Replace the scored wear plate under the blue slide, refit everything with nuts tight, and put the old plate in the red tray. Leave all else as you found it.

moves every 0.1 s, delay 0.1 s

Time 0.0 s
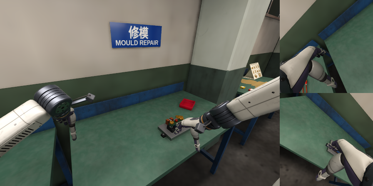C525 R555606349500600500448500585096t515488623i521606624m504606625r487607622l472604602e592495282 L427591350500600500552500415096t515512623i521394624m504394625r487393622l472396602e395572265 E469524

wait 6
Re504502499
hold
hold
hold
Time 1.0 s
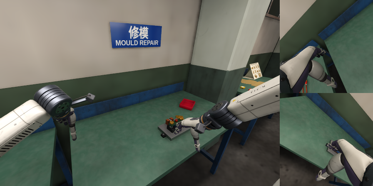C525 R555606349500600500448500585096t515488623i521606624m504606625r487607622l472604602e593496282 L427591350500600500552500415096t515512623i521394624m504394625r487393622l472396602e395572265 E469524

Re503502499
hold
hold
hold
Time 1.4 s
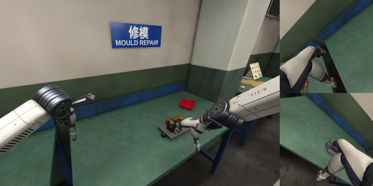C525 R555606349500600500448500585096t515488623i521606624m504606625r487607622l472604602e594496282 L427591350500600500552500415096t515512623i521394624m504394625r487393622l472396602e395572265 E469524

hold
hold
R498500501501500500500
R495500504502498501500
R489499509505496502500
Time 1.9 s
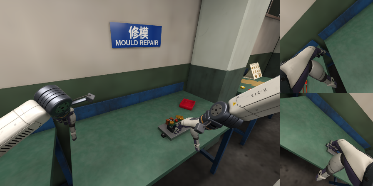C525 R554606350500600501448499585096t515488623i521606624m504606625r487607622l472604602e594496282 L427591350500600500552500415096t515512623i521394624m504394625r487393622l472396602e395572265 E469524

R483498514508495503500
R478497518511495503500
R474495521513494504500e518521514
R471493523515494504500e524528515
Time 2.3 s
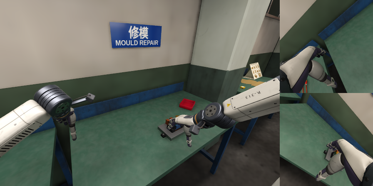C525 R548605355496599511443489581096t515488623i521606624m504606625r487607622l472604602e597500286 L427591350500600500552500415096t515512623i521394624m504394625r487393622l472396602e394572265 E469524

R471490525517495503500e525533517
R472488526518497503500e524537519
R473485526518499502500e524542520
R476484525517502500500e523547520
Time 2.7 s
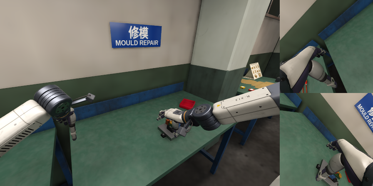C525 R534600368489593536438466571096t515488623i521606624m504606625r487607622l472604602e607513293 L427591350500600500552500415096t515512623i521394624m504394625r487393622l472396602e394572265 E469524

R481485523515504498500e521551520
R487487519512505497500e518554519
R493489515508506495500e514557518
R497492511504506494500e510558516
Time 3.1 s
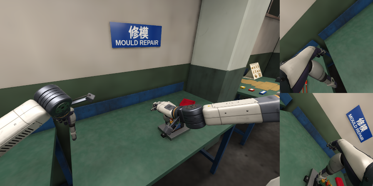C525 R528594377495585553441454567096t515488623i521606624m504606625r487607622l472604602e615533301 L427591350500600500552500415096t515512623i521394624m504394625r487393622l472396602e395572265 E469524

R501498506499507494500e507559514
R504504502493508497500e502556512
R506511497487509500500e498554512
R506516493483509502500e493554510
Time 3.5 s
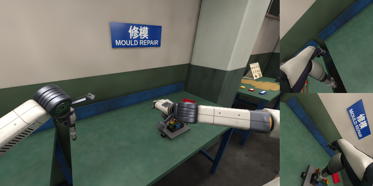C525 R529593379505587548447461575096t515488623i521606624m504606625r487607622l472604602e618556307 L427591350500600500552500415096t515512623i521394624m504394625r487393622l472396602e395572265 E469524

R504518489481508504500e491550508
R502519485481507504500e491547505
R500518483482505504500e489541504
R499515483483502503500e488535503
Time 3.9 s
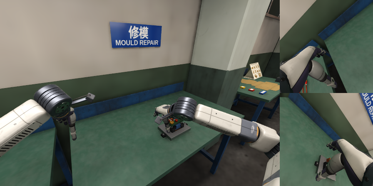C525 R530602373504597523457481588096t515488623i521606624m504606625r487607622l472604602e615577310 L427591350500600500552500415096t515512623i521394624m504394625r487393622l472396602e395572265 E469524

R499512484485500503500e488529502
R498509487489499502500e491522501
R499507490492499501500e493516501
R499503493494500501500e495509501
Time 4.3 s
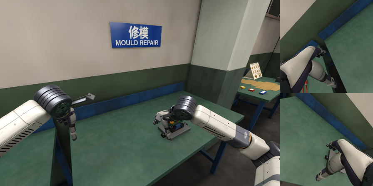C525 R529607366501600504457497590096t515488623i521606624m504606625r487607622l472604602e610590311 L427591350500600500552500415096t515512623i521394624m504394625r487393622l472396602e395572265 E469524

Re497504501
hold
R500501500
hold
hold
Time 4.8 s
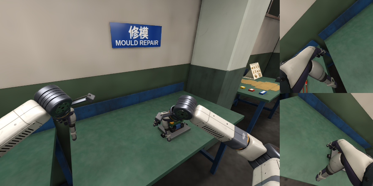C525 R529607365500600500458500591096t515488623i521606624m504606625r487607622l472604602e609593311 L427591350500600500552500415096t515512623i521394624m504394625r487393622l472396602e395572265 E469524

hold
B500495503
B500486507
B500477512
B500468517
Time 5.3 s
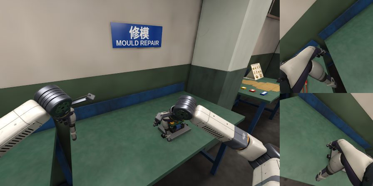C525 R529607365500600500458500591096t515488623i521606624m504606625r487607622l472604602e610593312 L428591350500600500552500415096t515512623i521394624m504394625r487393622l472396602e396572266 E469524

B499460522
B498453526
B497446529
B496441531
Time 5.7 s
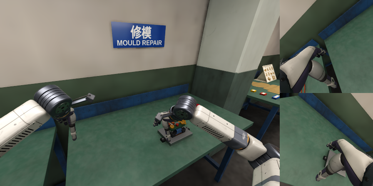C525 R529607365500600500458500591096t515488623i521606624m504606625r487607622l472604602e609593311 L428591350500600500552500415096t515512623i521394624m504394625r487393622l472396602e395572265 E469524

B494437534
B492434536
B490432537
B488433536
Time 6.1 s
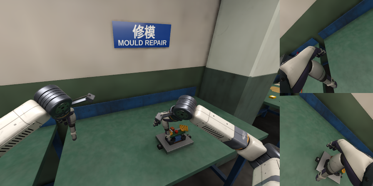C525 R529607365500600500458500591096t515488623i521606624m504606625r487607622l472604602e611593314 L428591350500600500552500415096t515512623i521394624m504394625r487393622l472396602e398572265 E469524

B486434536
B484436535
B484439534
B484443532
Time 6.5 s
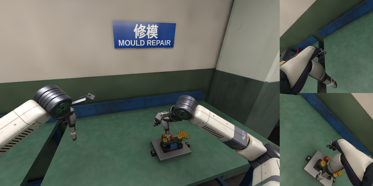C525 R529607365500600500458500591096t515488623i521606624m504606625r487607622l472604602e611593313 L427591350500600500552500415096t515512623i521394624m504394625r487393622l472396602e397572264 E469524

B484450528
B484456525
B486464521
B489471517
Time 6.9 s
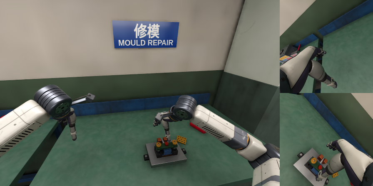C525 R529607365500600500458500591096t515488623i521606624m504606625r487607622l472604602e610593312 L427591350500600500552500415096t515512623i521394624m504394625r487393622l472396602e396572264 E469524

B492480512
B495488507
B498495503
hold
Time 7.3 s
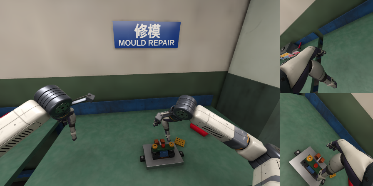C525 R529607365500600500458500591096t515488623i521606624m504606625r487607622l472604602e608593311 L427591350500600500552500415096t515512623i521394624m504394625r487393622l472396602e394572265 E469524

hold
hold
hold
hold
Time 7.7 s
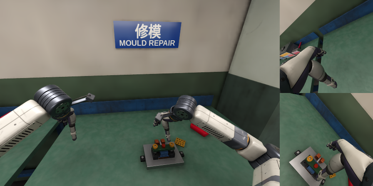C525 R529607365500600500458500591096t515488623i521606624m504606625r487607622l472604602e609593311 L428591350500600500552500415096t515512623i521394624m504394625r487393622l472396602e395572265 E469524

hold
hold
E498503
E484520
E463547
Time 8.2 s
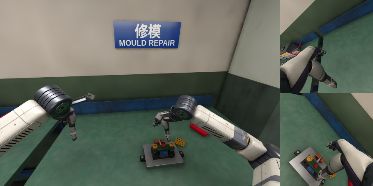C525 R529607365500600500458500591096t515488623i521606624m504606625r487607622l472604602e609593311 L427591350500600500552500415096t515512623i521394624m504394625r487393622l472396602e395572265 E469524

E446568
E445570
E460551
hold
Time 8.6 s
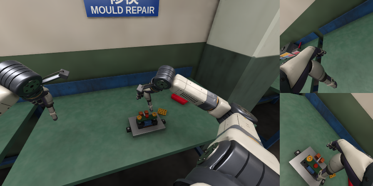C538 R504602368500600500442500581096t515488623i521606624m504606625r487607622l472604602e592587330 L406585335500600500566500425096t515512623i521394624m504394625r487393622l472396602e389567246 E458538

hold
hold
hold
hold
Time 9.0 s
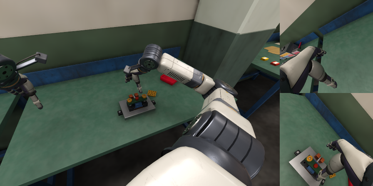C544 R493600369500600500436500577096t515488623i521606624m504606625r487607622l472604602e584585337 L399583329500600500572500430096t515512623i521394624m504394625r487393622l472396602e388564238 E454543

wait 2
Rr500499500
Ri501500500m501500500r500482501l500495503
Ri502500500r501452490l503467506
Rm502500500r502437461l507440489
Ri502500500r502454449l507441460
Rr502480458l502468454
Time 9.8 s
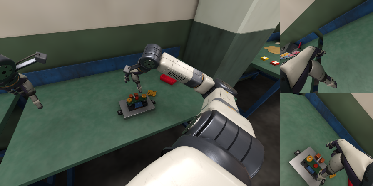C544 R493600369500600500436500577096t515488623i523605624m505606625r488559611l476571608e584585337 L399583329500600500572500430096t515512623i521394624m504394625r487393622l472396602e388564238 E454543

Rr501497482l501494468
Rl500501491
Rt500504501i500494501m500495500r500501495l501501496
Rt500512501i500485501m500488500r500501496
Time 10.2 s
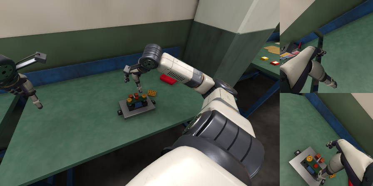C544 R493600369500600500436500577096t515488623i524605624m506606625r490539570l478539562e584585337 L399583329500600500572500430096t515512623i521394624m504394625r487393622l472396602e388564238 E454543

R501501500500501500500t500511501i500486501m500488500
R502503499500503500500t500513500i500489500m500488500l500500499
R503504499501504500500t500512500i500489500m500488500
R504505499501505500500t500513500i500489500m500488500
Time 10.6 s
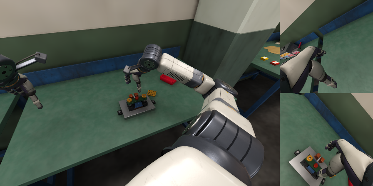C544 R494600369500600500438500578077t515500624i524590626m506594625r490540566l479539560e584585337 L399583329500600500572500430096t515512623i521394624m504394625r487393622l472396602e388564238 E454543

R504506499501505501500t500514500i500489500m500488500
R505506499500506501500t500512500i500489500m500488500
R505507499500507500500t500510500i500495500m500490500
R505507499501507500500t500502500i500495500m500495500
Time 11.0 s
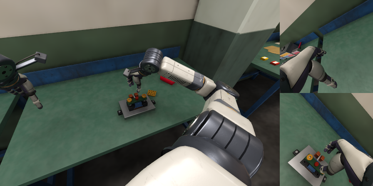C544 R495603368499600501444498583047t515516624i524577626m506579625r490540566l479539560e586587335 L399583329500600500572500430096t515512623i521394624m504394625r487393622l472396602e388565238 E454543

R505508498501507500500t500502500m500497500
R506508498501507500500t500502499i500496499m500498499
R506507499500507500500t501513497i499493498m500493498r500500497l500500498
R505507499500507501500t500503500i500498500m500498500r500500499l501500500
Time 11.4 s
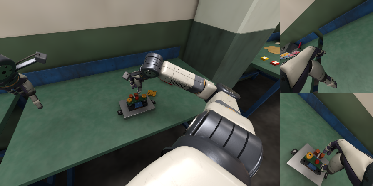C544 R498606368499600502452497588037t515520624i524572626m506572625r490540566l479539560e587589333 L399583329500600500572500430096t515512623i521394624m504394625r487393622l472396602e388565238 E454543

R504506499501506501500t500509498i499496499m500495499r500500498l500500498
R504506499501505500500t499494502i500504501m500503501r500500501l500500501
R504505499500505500500r500500501
R503504499500504500500
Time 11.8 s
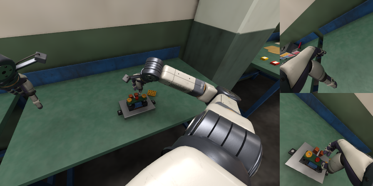C544 R499608367498600503460496592025t515528623i523567624m506568624r490540565l479539558e587591332 L399583329500600500572500430096t515512623i521394624m504394625r487393622l472396602e388565238 E454543

hold
R500501500
hold
hold
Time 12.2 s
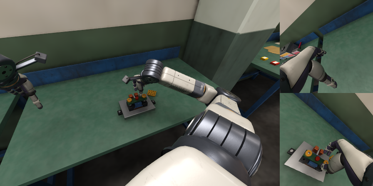C544 R500609367498600503464496593035t515522625i523571625m506571625r490540566l478539559e588591331 L399583329500600500572500430096t515512623i521394624m504394625r487393622l472396602e388565238 E454543

R496511501t500501500i500499500
R493520502500500499500
R493519501
R496513501
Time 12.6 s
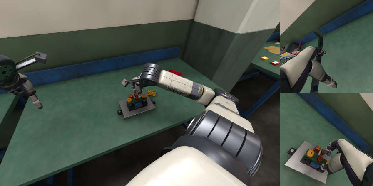C544 R498615368499600503464497593034t515523625i523571625m506571625r490540566l478539559e587593331 L399583329500600500572500430096t515512623i521394624m504394625r487393622l472396602e388565238 E454543

R498513500
R500515500t500506500i500495500m500496500
R500514500
R500510500m500495500
